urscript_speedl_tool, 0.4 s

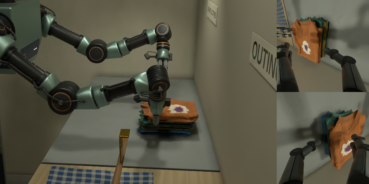R 78 540 1241, 4 85 53, 11 -53 84, 77, tips 0 -13 144, 12 81 143, -12 82 142. L 113 477 1523, -3 85 -52, 4 52 85, 84, tips 0 11 142, 12 -90 138, -12 -90 139. Base. Camera 628, 1 33 95, 100 -2 0

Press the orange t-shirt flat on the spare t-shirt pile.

speedl(in_tool([0.004, 0.001, 0.012, 0.01, 0.02, -0.13]), a=5) # right
rq_move(91) # right
set_thumb([0.000, 0.003, 0.000]) # right
set_index([0.000, 0.010, -0.003]) # right
set_middle([0.000, 0.008, -0.005]) # right
speedl(in_tool([0.000, 0.005, -0.006, 0.00, 0.00, 0.00]), a=5) # left
rq_move(86) # left
set_thumb([0.000, 0.000, 0.000]) # left
set_index([0.000, 0.000, 0.000]) # left
set_middle([0.000, 0.000, 0.000]) # left
set_base([0.000, 0.000, 0.000])
